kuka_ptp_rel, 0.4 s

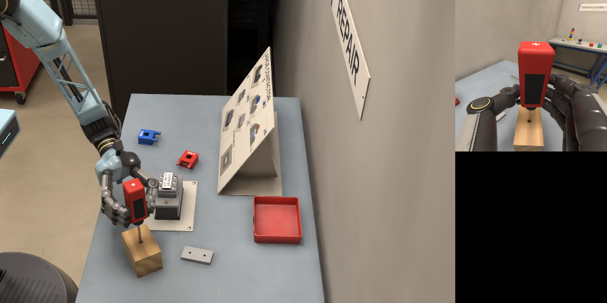R joints 1 32 19 136 -109 78 -107, 642 -96 188, 57 -77 -28, -80 -60 1, 36, tips 0 -29 175, 30 30 178, 0 30 178, -30 31 177. Torso joints 514. Base. Camera 998 -977 1186, -11 75 -66, 99 16 1

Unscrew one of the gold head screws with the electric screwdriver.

PTP_REL {A1 -2.63, A2 -3.36, A3 1.83, A4 -2.31, A5 5.72, A6 -0.15, A7 -5.37}
GRIP(21.3)
